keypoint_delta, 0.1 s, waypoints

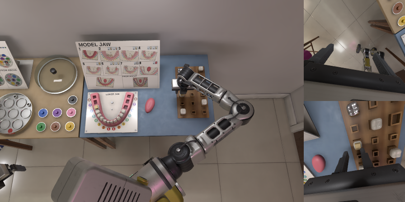R 144 1128 435, 0 100 0, 100 0 3, 33. L -591 948 -10, 0 100 0, 79 0 61, 110. Base. Camera 1207, -1 95 32, 100 1 0

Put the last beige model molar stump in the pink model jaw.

R512514502500500501500500500 L500500500 B501500500
